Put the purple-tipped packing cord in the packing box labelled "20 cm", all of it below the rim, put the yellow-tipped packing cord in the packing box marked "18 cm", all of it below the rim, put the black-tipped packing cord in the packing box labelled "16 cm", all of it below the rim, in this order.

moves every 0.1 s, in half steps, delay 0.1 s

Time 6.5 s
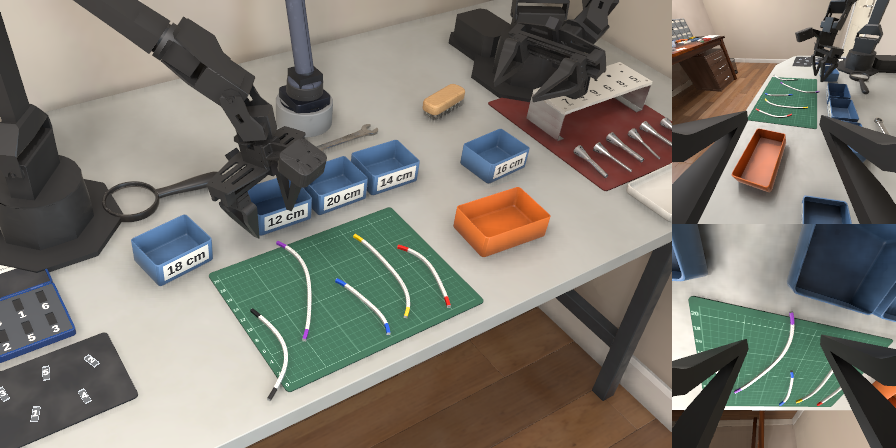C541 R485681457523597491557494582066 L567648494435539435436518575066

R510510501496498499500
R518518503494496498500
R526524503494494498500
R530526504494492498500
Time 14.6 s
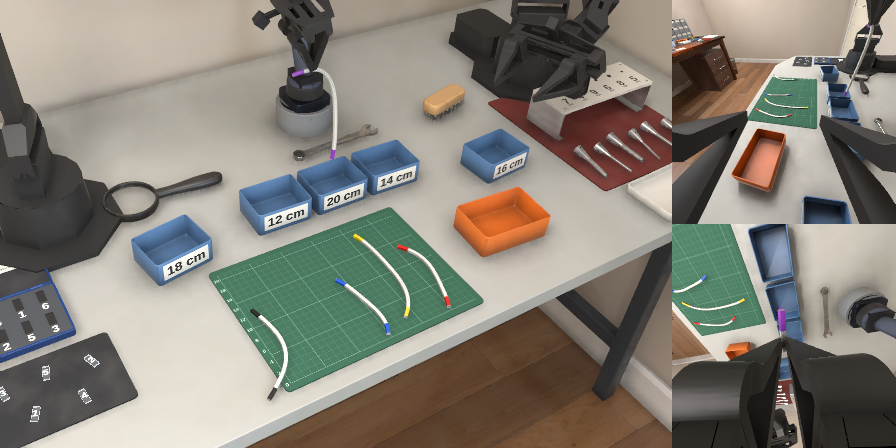C541 R498637488527596503459509591003 L567648494435539435436518575066

hold
hold
hold
hold
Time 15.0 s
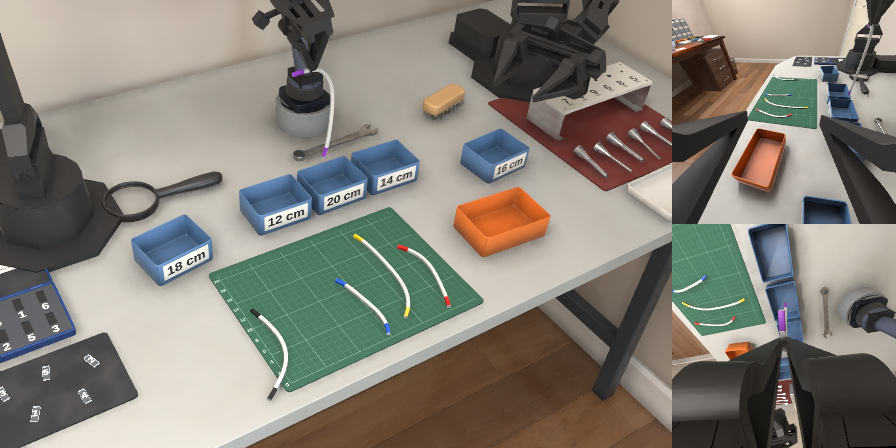C541 R498637488527596503459509591003 L567648494435539435436518575066

hold
hold
hold
hold
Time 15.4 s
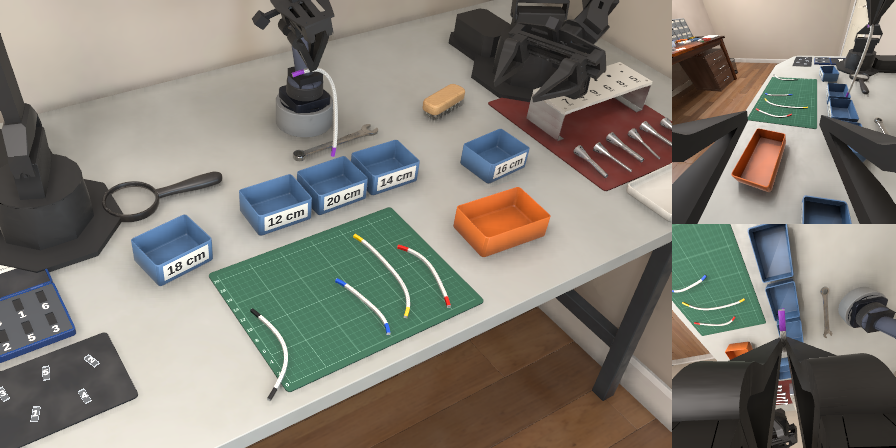C541 R498637488527596503459509591003 L567648494435539435436518575066

hold
hold
hold
hold
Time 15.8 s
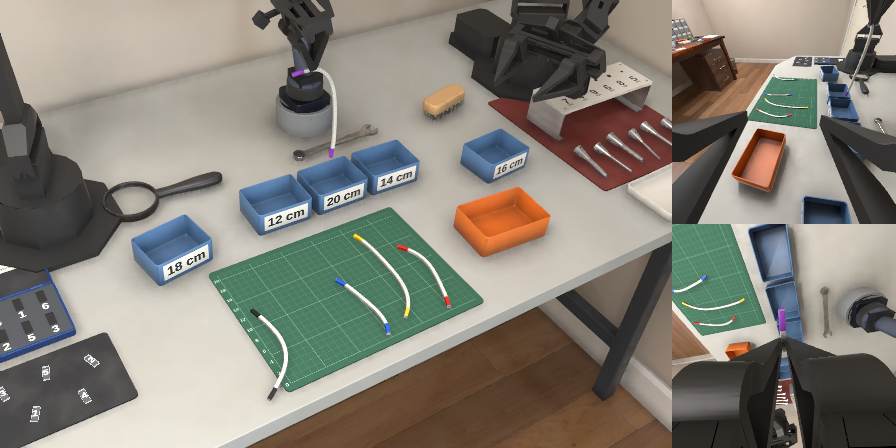C541 R498637488527596503459509591003 L567648494435539435436518575066

hold
hold
hold
hold
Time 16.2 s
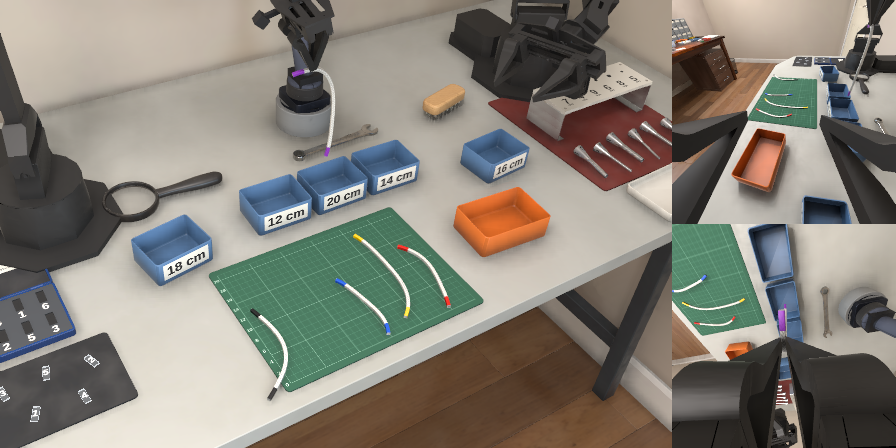C541 R498637488527596503459509591003 L567648494435539435436518575066

hold
hold
hold
hold
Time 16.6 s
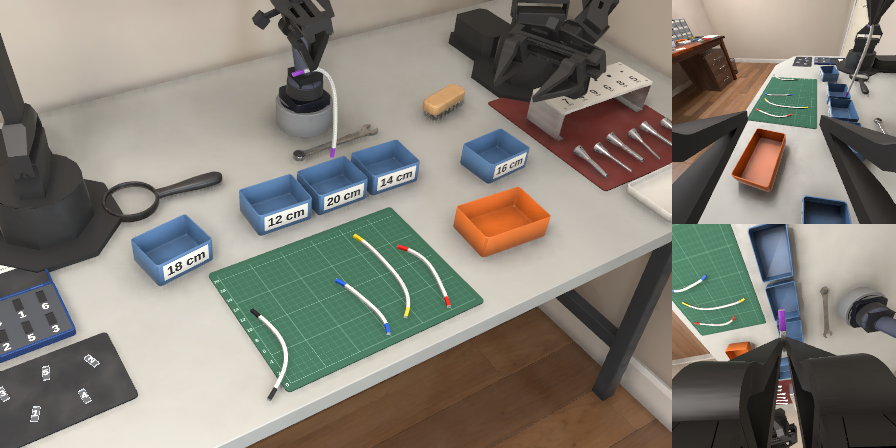C541 R498637488527596503459509591003 L567648494435539435436518575066

hold
hold
hold
R502524499
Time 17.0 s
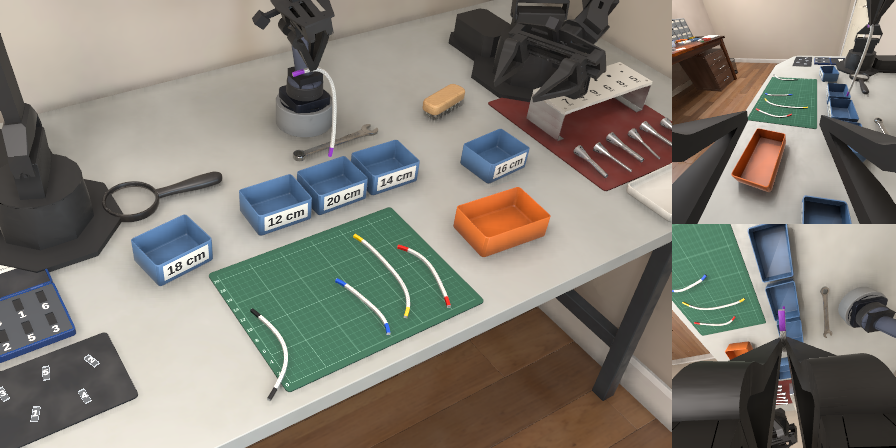C541 R498637488527596503459509591003 L567648494435539435436518575066

R502562494501498498500
R498596487
R495610482
R495610496502500501500
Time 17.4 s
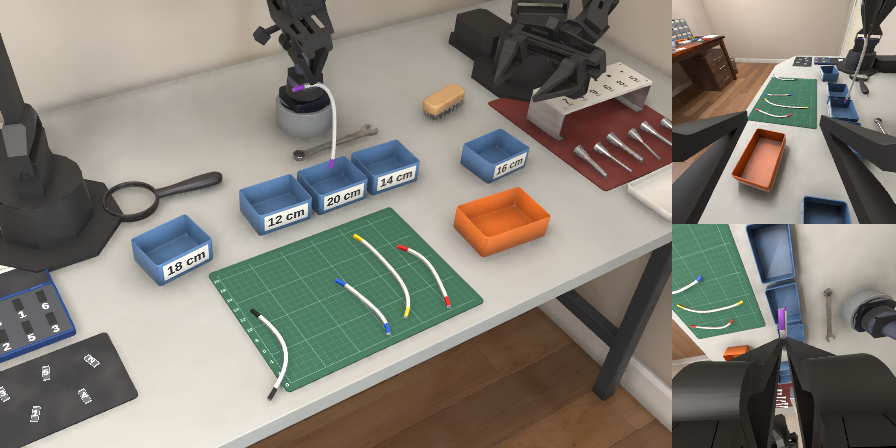C541 R498645488527596503458509590003 L567648494435539435436518575066

R498604516501502502500
R500598535501504504500
R503594549501506504500
R511590543501512504500
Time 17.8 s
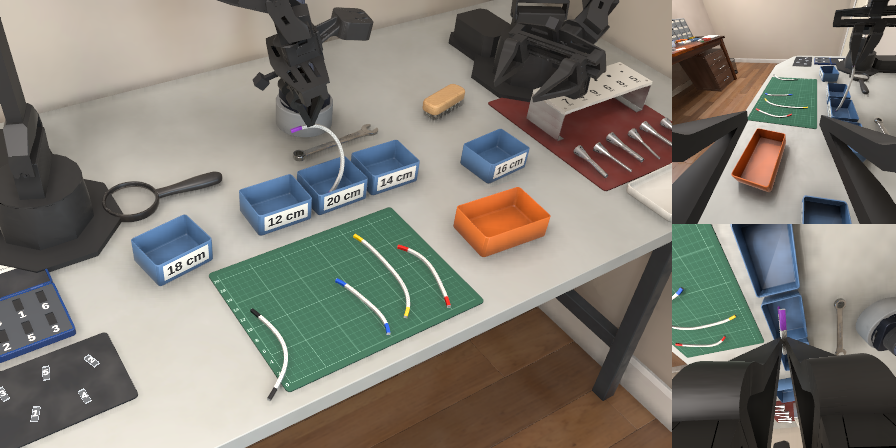C541 R498663489526597503460508591003 L567648494435539435436518575066

R520586531501520504500
R530582511500528506500
R536578498500532506500
R539568488499528504500
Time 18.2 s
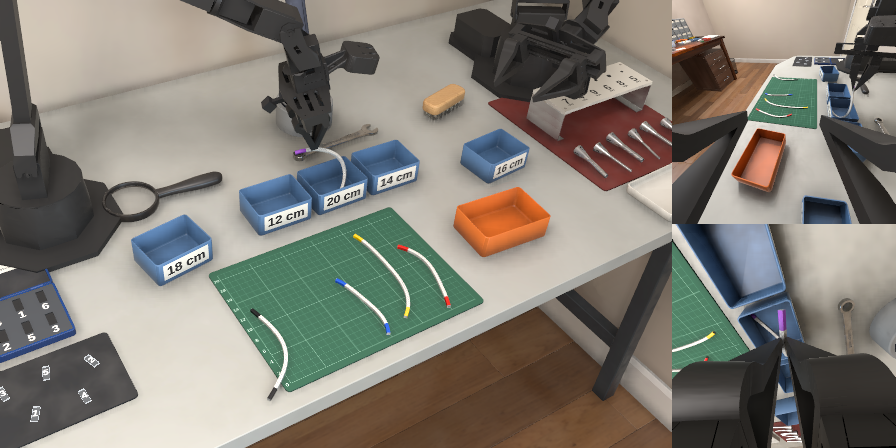C541 R499676493523597501469506595003 L567648494435539435436518575066

R538558484500522500500
R531552480501516496500
R526546480501514496500
R519530485
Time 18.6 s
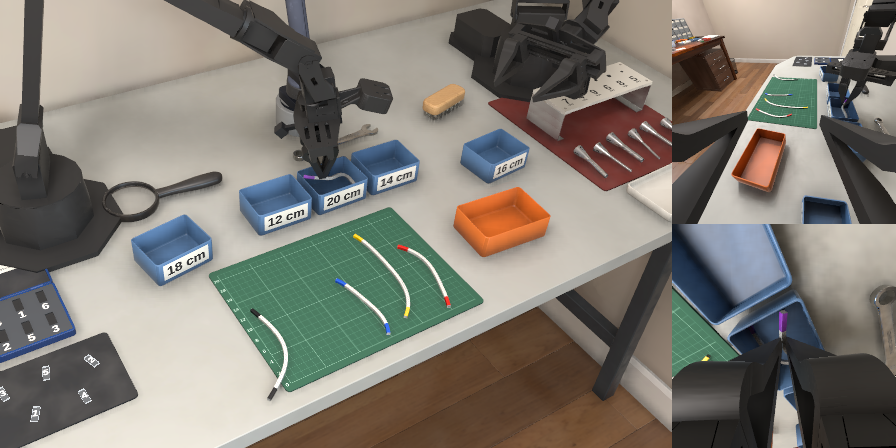C541 R503687491520598498481506598003 L567648494435539435436518575066

hold
hold
R505500497
R505498497501500498512
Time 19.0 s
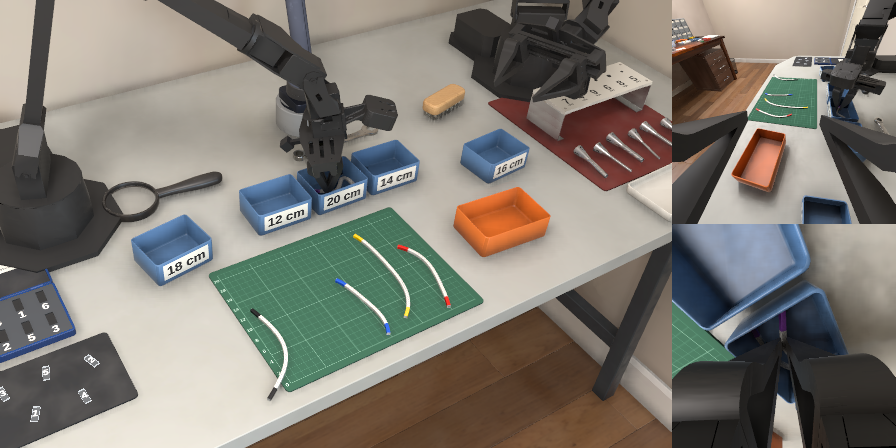C541 R505691490520598497485506599003 L567648494435539435436518575066

hold
hold
hold
hold
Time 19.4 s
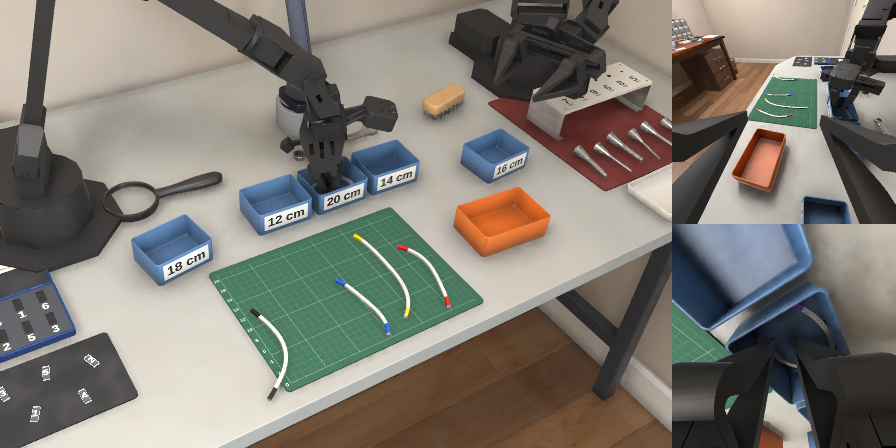C541 R505691489520598497485506599015 L567648494435539435436518575066

hold
R500458500
R498420499
R501392496502504494500
R513374491504510487504
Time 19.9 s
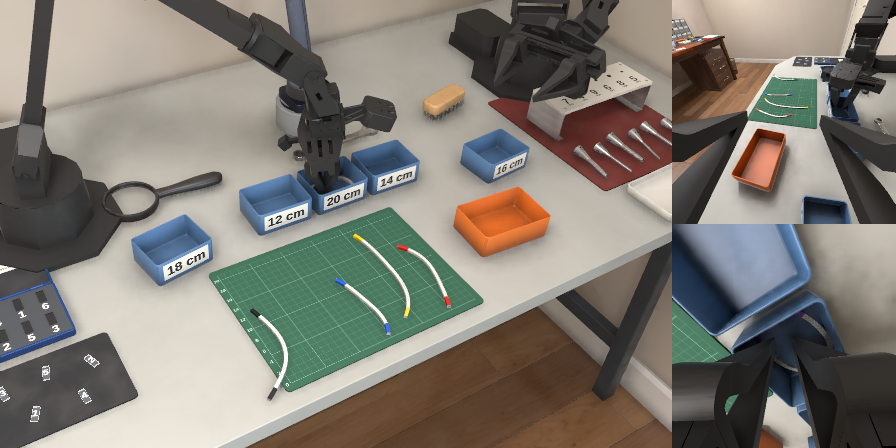C541 R503689489516599497485506599015 L567648494435539435436518575066

R522396481504522480500
R530426469505534476506
R534450462503540474500
R539460457502542471503
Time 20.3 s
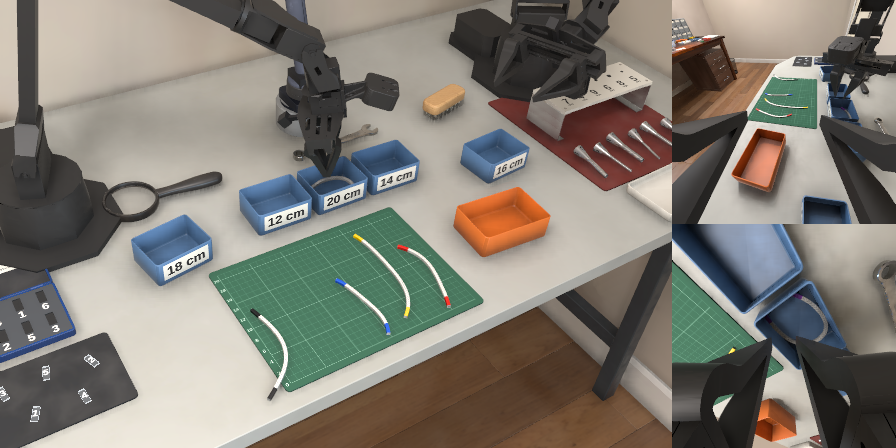C541 R505679486521598495498506600022 L567648494435539435436518575066

R538466455502544471500
R535472452502544471503
R533474451501544473500
R533476451501544473503
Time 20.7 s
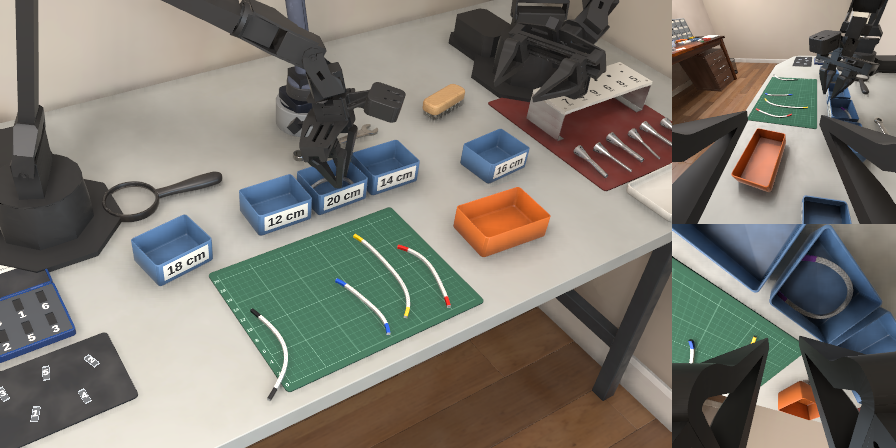C541 R510678479530595489523504597028 L567648494435539435436518575066

R533476451501542475500
R531482451501542475503
R529492450500542477500
R528508454502540480500
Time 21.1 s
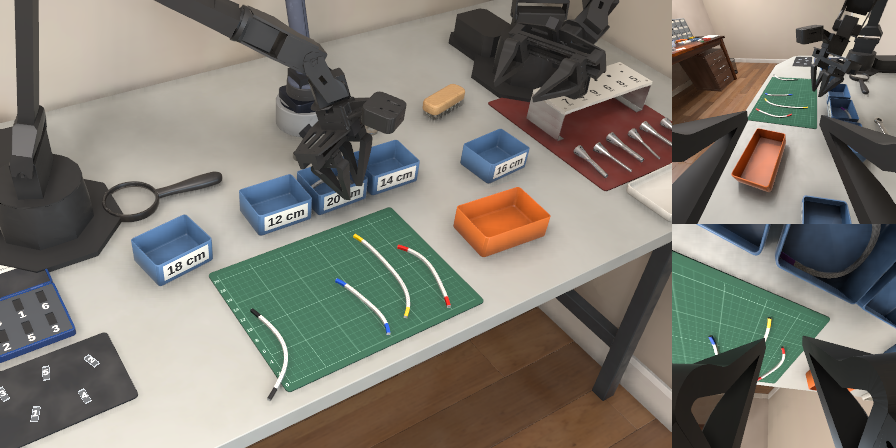C541 R515677472537591482546499589034 L567648494435539435436518575066

R522538458500528485500
R518560466500514494500
R511554476
R506534485
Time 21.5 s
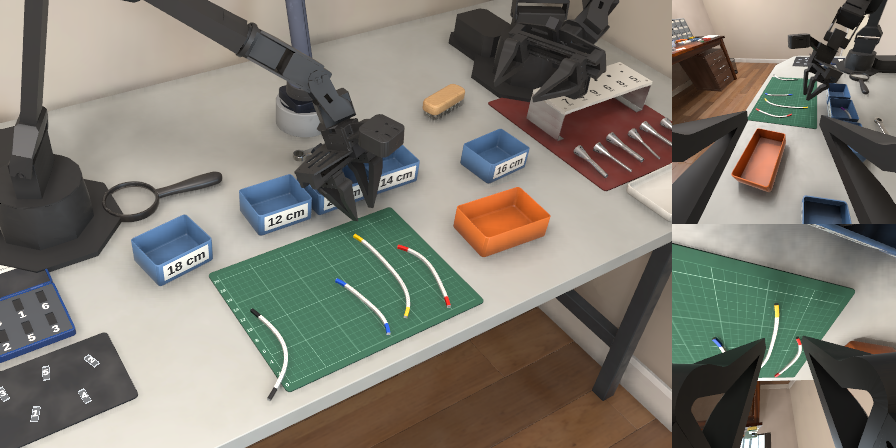C541 R518682466540588476559495581034 L567648494435539435436518575066

R504512493501500498500
hold
R503502497
R507518491
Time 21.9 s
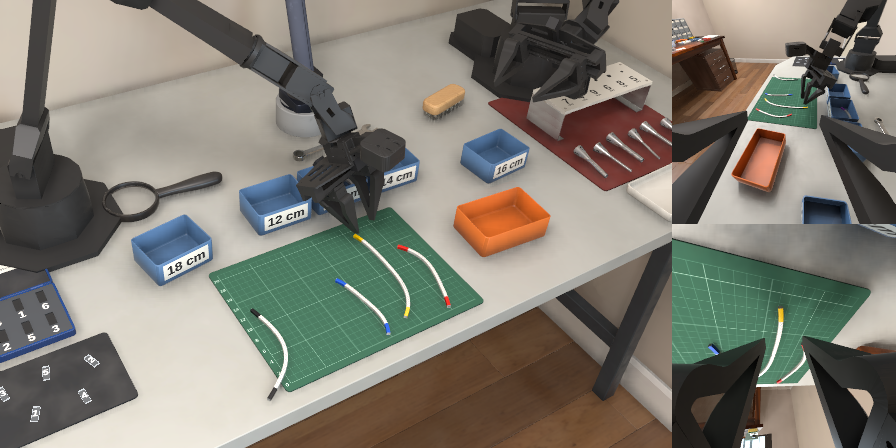C541 R519685465540588476559495581034 L567648494435539435436518575066

R512536489499498496500
R512542489
R509538492501498498500
R505524495
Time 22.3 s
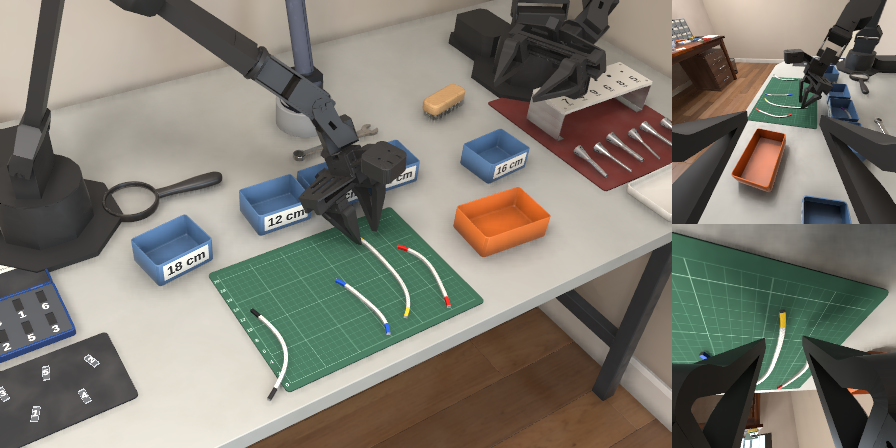C541 R520690464542588477558494581034 L567648494435539435436518575066

hold
hold
R503502497501500498466
hold
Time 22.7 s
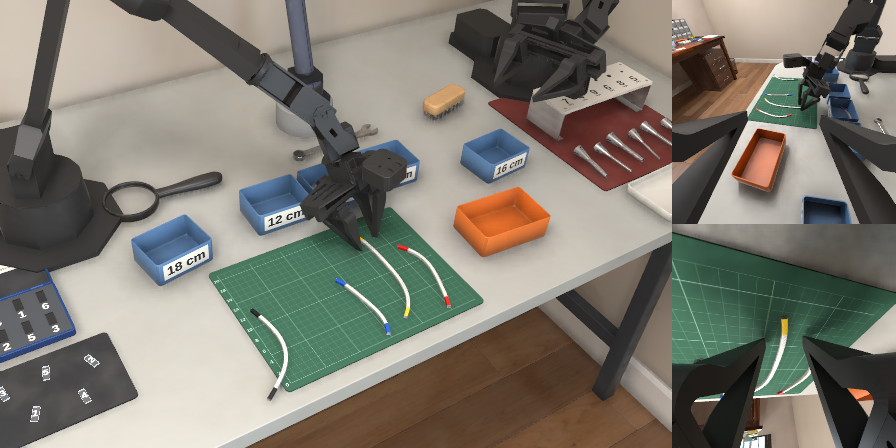C541 R520692464541588477558494581033 L567648494435539435436518575066

hold
hold
hold
hold
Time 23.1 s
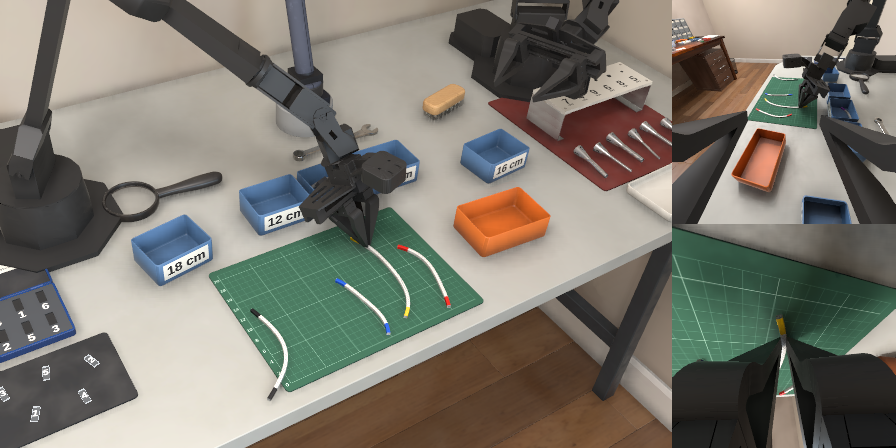C541 R520693463541588477558494581003 L567648494435539435436518575066

R503500503
R503500503
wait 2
R506468493
R511438482500498500500
R517404461498492499500
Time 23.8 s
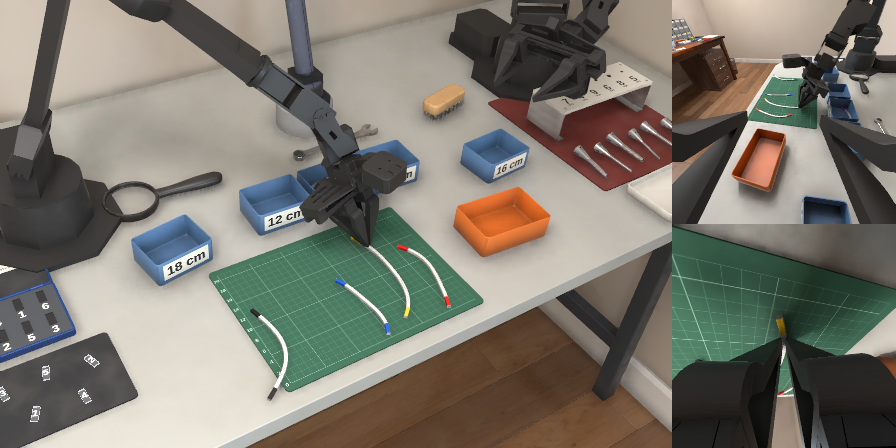C541 R520693463541588477558495582003 L567648494435539435436518575066

R530370440497484495500
R539350422498480493500
R542346410498478493500
R544346404498478493500
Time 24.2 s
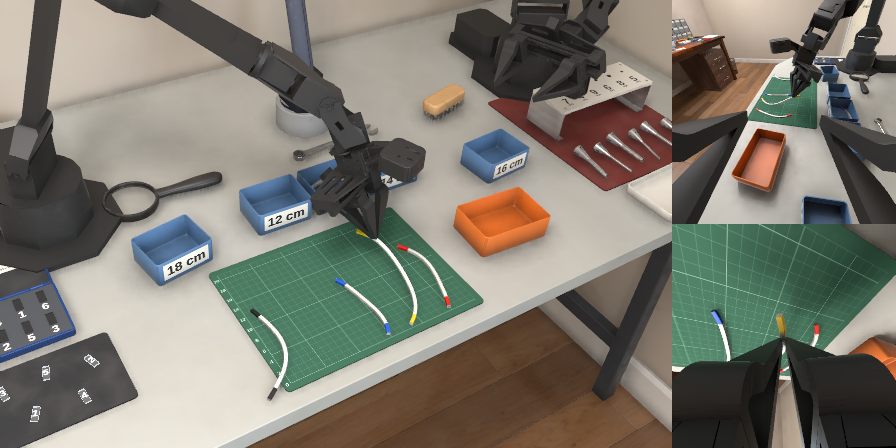C541 R522681455538590479549499587002 L567648494435539435436518575066

R541346406498476493500
R533344422498476493500
R518346445498476493500
R494356469497474495500
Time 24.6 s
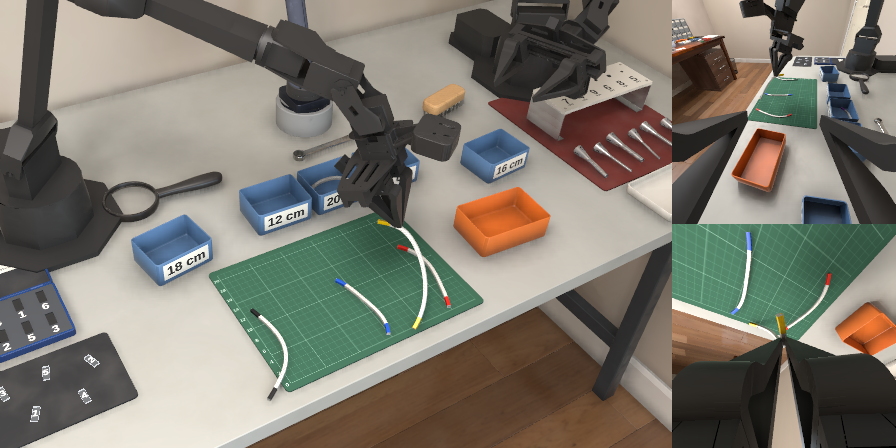C541 R528664441539591484536501593002 L567648494435539435436518575066

R470366487495474495500
R445376497496474493500
R424390503496474493500
R398414508495474495500
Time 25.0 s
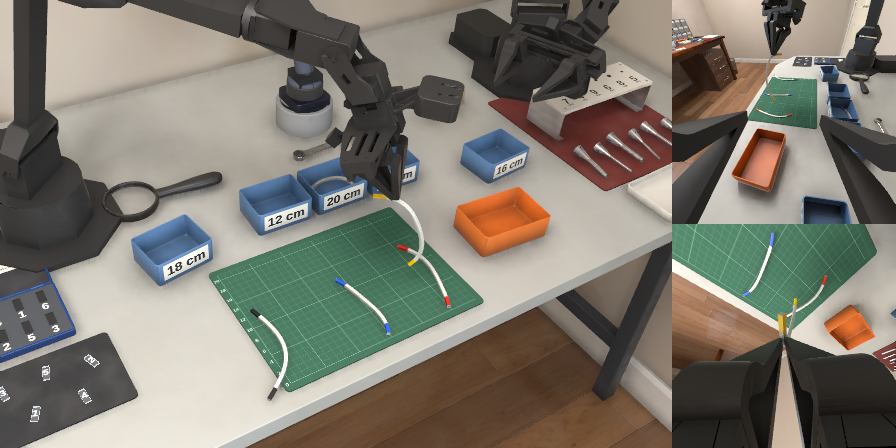C541 R523651439538592489521503598002 L567648494435539435436518575066

R376438513495474496500
R363452515495474496500
R354460515495474496500
R353466512495474496500
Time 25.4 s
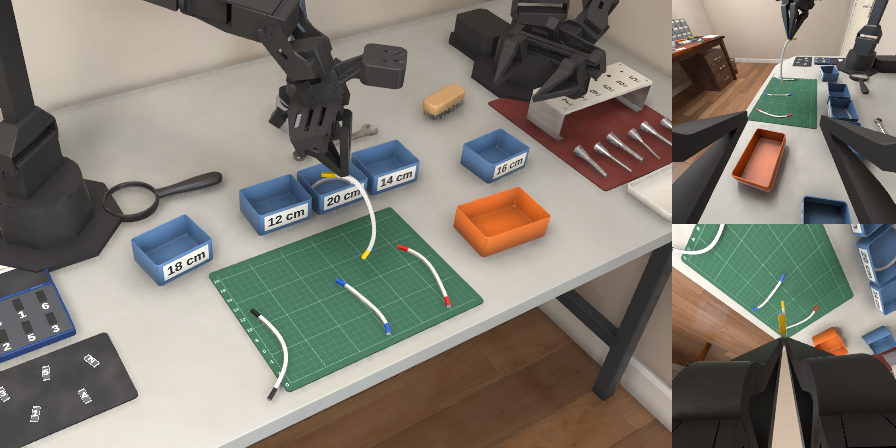C541 R505645441538592493505506600002 L567648494435539435436518575066

R352470514495474496500
R353476512496474499500
R354480515496474499500
R354482515496474499500
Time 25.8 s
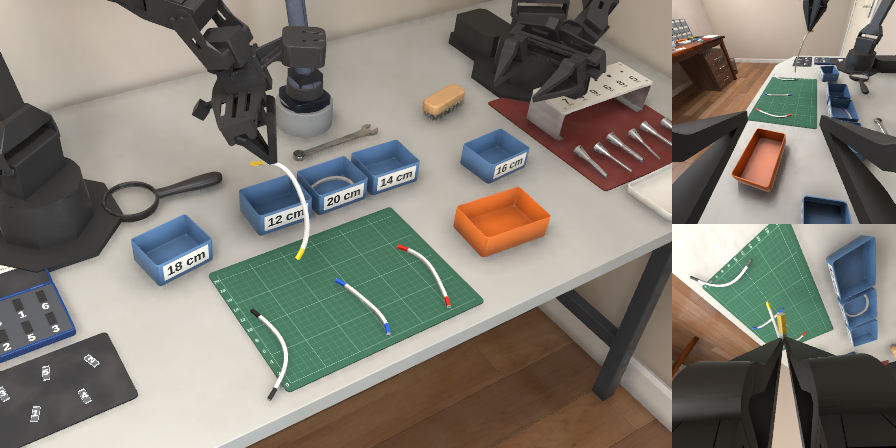C541 R483644443537593497489508599002 L567648494435539435436518575066

R356484515496474499500
R359486514496474501500
R365488514496474501500
R377490515496476501500
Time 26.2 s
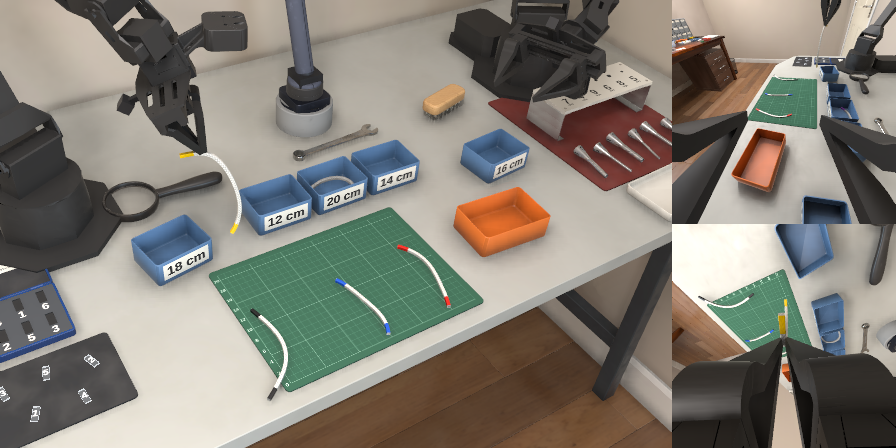C541 R461643444535594501473509596002 L567648494435539435436518575066

R390490514496476501500
R409492514495476503500
R428494511495476503500
R454496508
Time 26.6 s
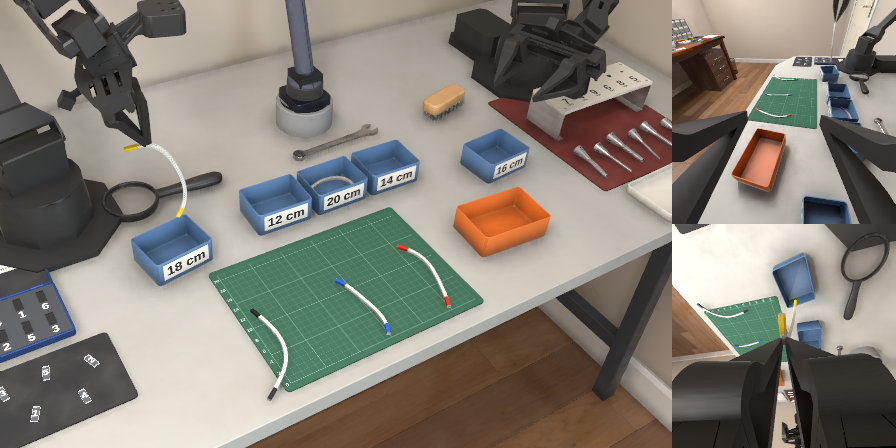C541 R445642446533594503459511591002 L567648494435539435436518575066

R476496506498492499500
hold
hold
hold
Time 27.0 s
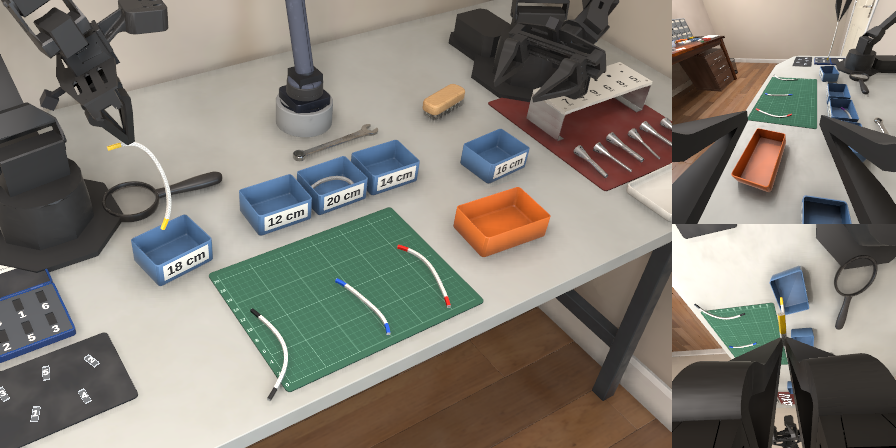C541 R441642446531595504454511588002 L567648494435539435436518575066

hold
hold
hold
hold
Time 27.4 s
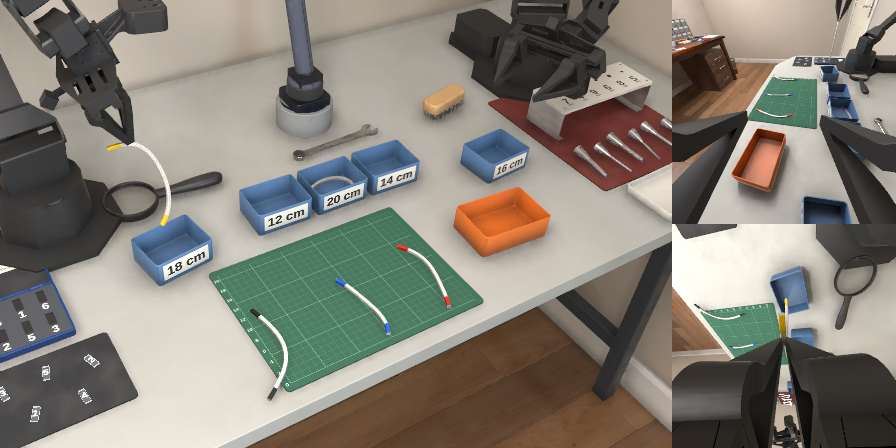C541 R441642446531595504454511588002 L567648494435539435436518575066

hold
hold
hold
hold
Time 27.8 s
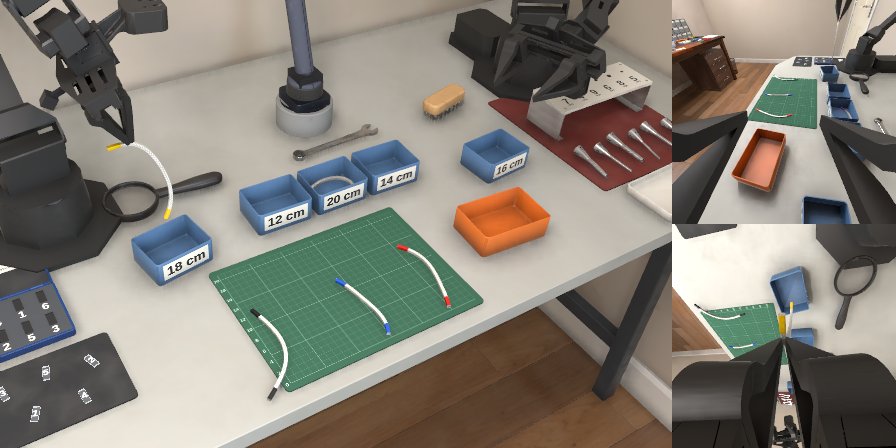C541 R441642446531595504454511588002 L567648494435539435436518575066

hold
hold
hold
hold
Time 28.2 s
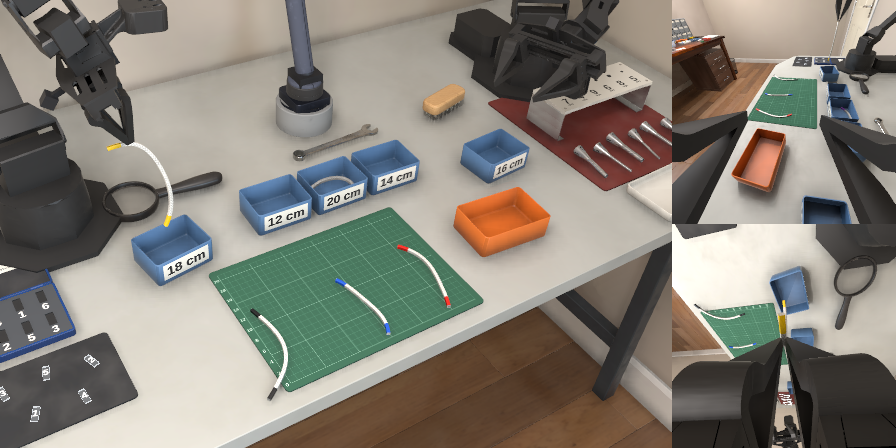C541 R441642446531595504454511588002 L567648494435539435436518575066

hold
hold
hold
hold
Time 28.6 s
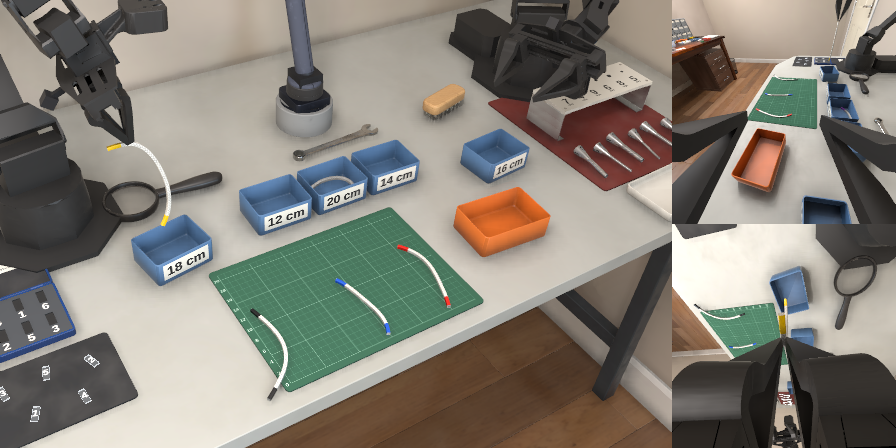C541 R441642446531595504454511588002 L567648494435539435436518575066

hold
hold
hold
hold
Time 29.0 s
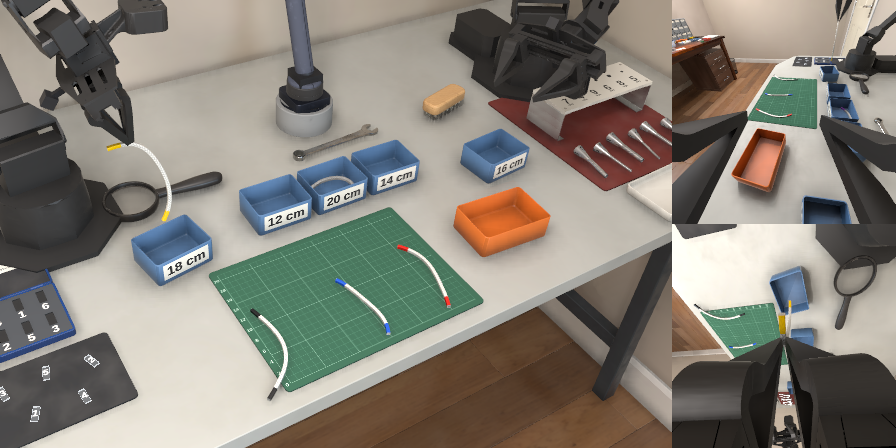C541 R441642446531595504454511588002 L567648494435539435436518575066

hold
hold
hold
hold
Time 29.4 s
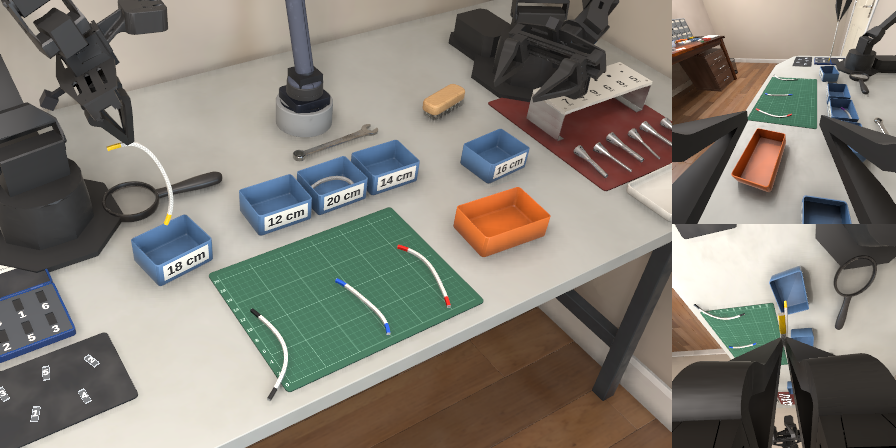C541 R441642446531595504454511588002 L567648494435539435436518575066

hold
R493534502499498498500
R489576501501496498500
R488606492
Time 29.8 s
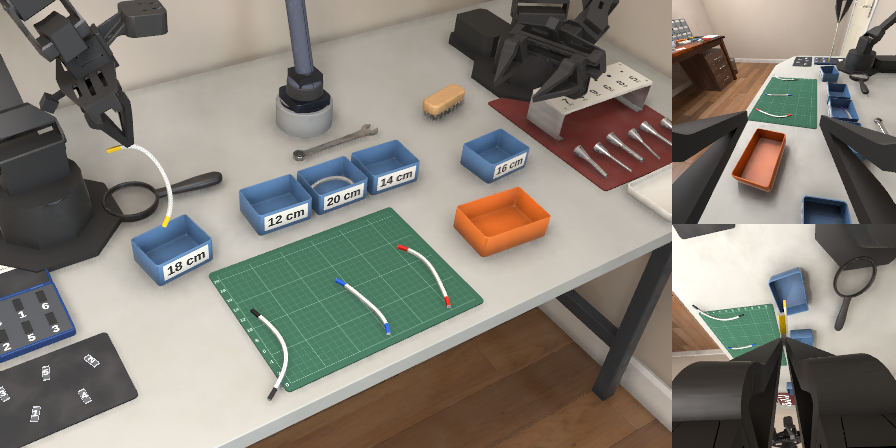C541 R440645446531595505454510588002 L567648494435539435436518575066

R490614491500498500500
R494608507
R498604529499502504500
R506598545499504504500
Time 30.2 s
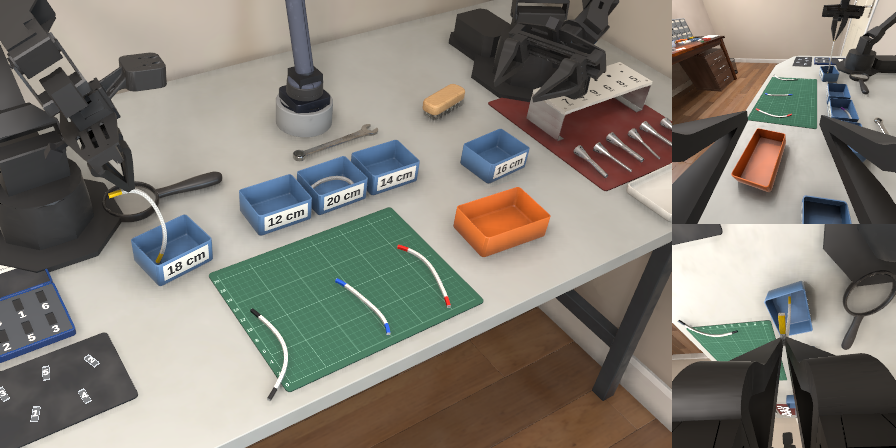C541 R438664447530595505453510587002 L567648494435539435436518575066

R515590548497506503500
R531578536495512503500
R544572521495520503500
R548570507499520504500
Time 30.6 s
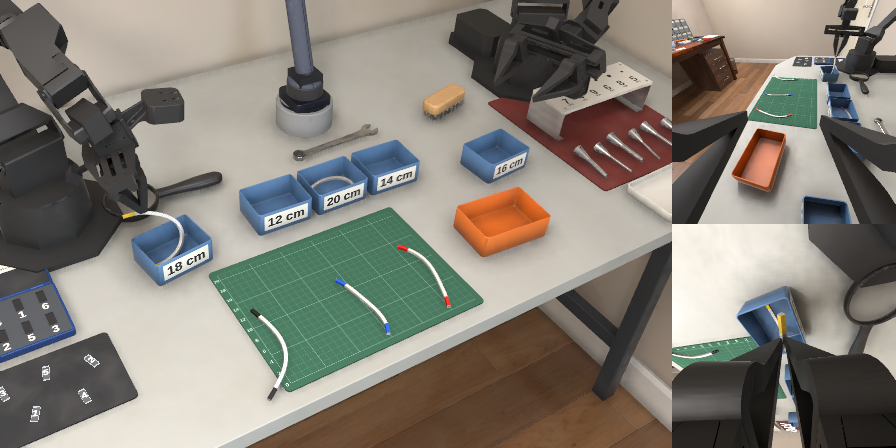C541 R441676452528596502458510590002 L567648494435539435436518575066

R544568500501518502500
R533564495502514501500
R524560490502510501500
R515544492
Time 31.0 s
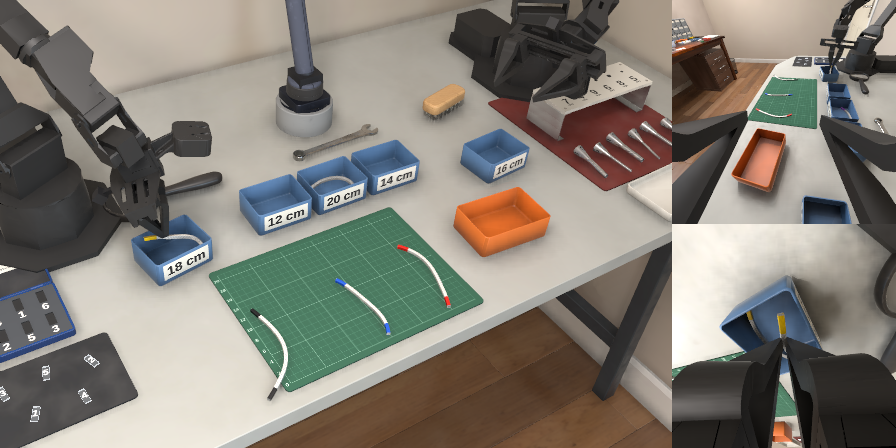C541 R448687452527596500468510594002 L567648494435539435436518575066

R507526496500504500500
hold
R500506500500502500500
hold
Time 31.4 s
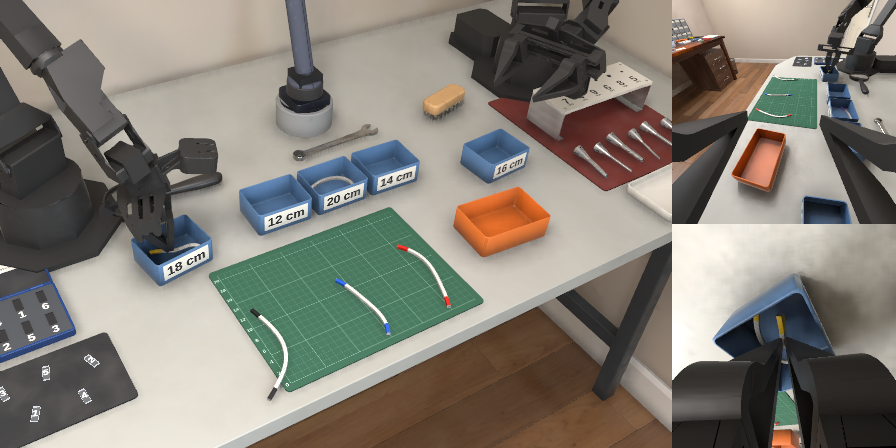C541 R449690451527596499469510595002 L567648494435539435436518575066

R500502500
R500502500500500500513
hold
hold
